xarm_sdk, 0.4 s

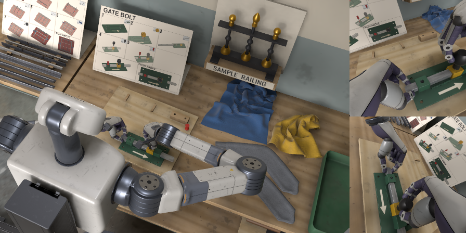R 417 -76 85, -1 1 -100, 66 75 0, 23, tips 14 28 124, 24 66 126, 7 66 125, -10 43 56, -22 42 51. L 418 52 35, -2 -47 -88, -100 4 -1, 2, tips 15 -35 123, 16 -59 124, 7 -45 62, -10 -43 56, -22 -41 51. Base. Camera -415 -456 1565, 55 19 -82, 41 -91 6
right.set_servo_cartesian([416.7, -75.9, 84.7, 180.0, -0.7, 138.5])
right.set_gripper_position(205)
right.move_thumb(14.5, 28.2, 124.2)
right.move_index(23.7, 66.3, 125.5)
right.move_middle(6.8, 66.3, 125.0)
right.move_ring(-9.9, 43.2, 56.0)
right.move_little(-21.9, 42.1, 50.8)
left.set_servo_cartesian([418.4, 52.4, 35.3, -179.7, -27.9, -92.6])
left.set_gripper_position(19)
left.move_thumb(15.0, -35.3, 123.1)
left.move_index(15.8, -59.4, 124.0)
left.move_middle(6.8, -45.4, 62.4)
left.move_ring(-10.0, -43.1, 56.0)
left.move_little(-21.7, -41.3, 51.2)
base.move(0.0, 0.0, 0.0)

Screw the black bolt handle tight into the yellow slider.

right.set_servo_cartesian([418.3, -75.1, 83.7, 180.4, -0.5, 109.2])
right.set_gripper_position(246)
right.move_thumb(14.4, 24.4, 124.4)
right.move_index(23.7, 69.5, 125.6)
right.move_middle(6.9, 69.4, 125.2)
right.move_ring(-10.0, 43.4, 56.0)
right.move_little(-21.6, 42.1, 50.7)
left.set_servo_cartesian([418.4, 52.1, 34.5, -179.8, -27.9, -92.6])
left.set_gripper_position(0)
left.move_thumb(18.4, -69.9, 104.3)
left.move_index(22.2, -27.6, 106.3)
left.move_middle(6.7, -44.7, 63.3)
left.move_ring(-10.1, -43.4, 55.7)
left.move_little(-21.3, -41.3, 51.2)
base.move(0.0, -0.2, 0.0)
